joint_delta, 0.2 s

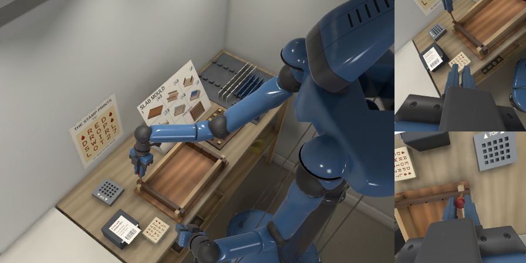R joints -9 40 57 12 -87 -45, 685 -72 154, 14 23 -96, 82 -57 -2, 18. L joints 26 2 117 53 -102 -97, 489 222 242, 44 -65 -62, -88 -17 -45, 10. Torso joints 806. Base. Camera 436 804 1580, 0 -62 -79, -100 -2 2

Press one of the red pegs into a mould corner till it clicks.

R501503491502504499482 B500500500
